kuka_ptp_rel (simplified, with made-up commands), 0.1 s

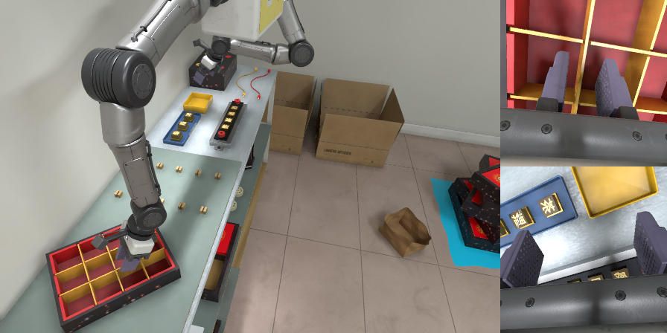R joints -35 8 -22 136 -16 -75 -153, 231 -151 193, 45 1 -89, -9 -99 -5, 94. L joints -7 81 -86 81 -43 -31 5, 63 694 75, 30 38 -88, 79 -62 0, 30. Torso joints 584. Camera -369 1058 835, 22 -72 -65, -94 -33 5

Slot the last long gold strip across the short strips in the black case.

L: PTP_REL {A1 -0.55, A2 2.66, A3 -0.20, A4 3.79, A5 0.46, A6 -1.34, A7 -0.37}
